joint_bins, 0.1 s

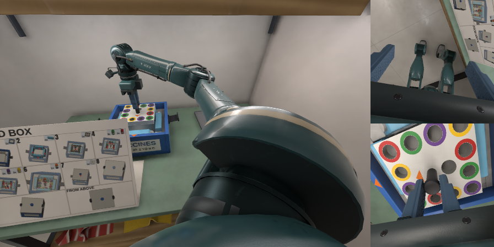R joints 88 52 -73 65 -98 104 -21, 544 -425 998, -1 -1 -100, 53 -85 0, 23. L joints 114 22 -79 76 108 -114 60, 470 103 1190, 0 0 -100, 0 -100 0, 110. Torso joints 370. Base. Head -59 38. Camera 74 -74 1310, 41 -68 -61, -86 -51 0

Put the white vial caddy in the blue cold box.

128 128 128 128 128 128 128 27 128 128 128 128 128 128 128 255 128 128 128 128 128 128
